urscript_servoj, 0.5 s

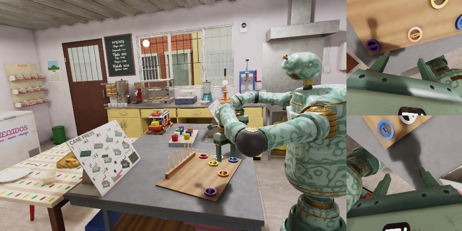R joints 99 43 -86 122 131 -114 52, 404 -158 997, -1 0 -100, 90 -43 -1, 76. L joints 94 50 -80 120 131 -119 75, 420 199 996, 0 -1 -100, -58 -82 1, 76. Torso joints 304. Base. Camera 261 1137 1413, 40 -89 -21, -92 -39 -7
servoj([1.7334, 0.7555, -1.5086, 2.1281, 2.2821, -1.9889, 0.9035]) # right
rq_move(79) # right
servoj([1.6416, 0.8648, -1.4040, 2.0996, 2.2866, -2.0744, 1.3162]) # left
rq_move(79) # left
set_torso([0.304])
set_base([0.000, 0.000, 0.0000])

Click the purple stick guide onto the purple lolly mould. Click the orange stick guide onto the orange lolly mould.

servoj([1.6816, 0.4206, -1.5383, 1.9195, 2.1860, -1.9464, 1.0060]) # right
servoj([1.4179, 1.0393, -1.3135, 1.9483, 2.0693, -1.9631, 0.9102]) # left
set_base([0.000, 0.000, -0.0001])
